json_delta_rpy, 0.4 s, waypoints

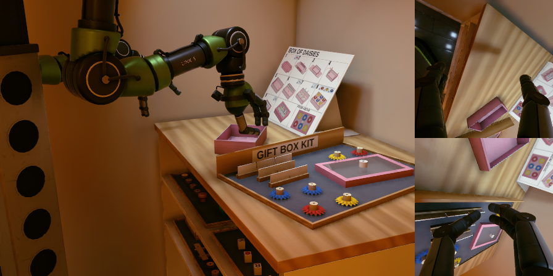R 405 -345 118, 60 -16 -78, 80 -1 61, 13, tips 0 -14 144, 12 16 146, -12 16 146. L 573 130 109, 33 -17 -93, 88 -29 37, 126, tips 0 75 146, 12 -74 147, -12 -74 147. Base. Camera -574 -872 413, 78 55 -28, 57 -82 -3

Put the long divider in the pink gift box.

{"right": {"position": {"x": -16.5, "y": -25.5, "z": -12.5}, "rotation": {"roll": -6.1, "pitch": 18.9, "yaw": 31.8}, "grip": 0.13, "thumb": {"thumb_x": 0.0, "thumb_y": -2.5, "thumb_z": 1.9}, "index": {"index_x": 0.0, "index_y": 0.0, "index_z": 1.0}, "middle": {"middle_x": 0.0, "middle_y": 0.0, "middle_z": 1.0}}, "left": {"position": {"x": -0.1, "y": 0.1, "z": 0.0}, "rotation": {"roll": -0.1, "pitch": 0.0, "yaw": 0.0}, "thumb": {"thumb_x": 0.0, "thumb_y": 0.0, "thumb_z": -0.8}, "index": {"index_x": 0.0, "index_y": 0.1, "index_z": 0.1}, "middle": {"middle_x": 0.0, "middle_y": 0.5, "middle_z": 0.2}}, "base": {"forward": 0.0, "left": -0.1, "turn_left": 0.0}}
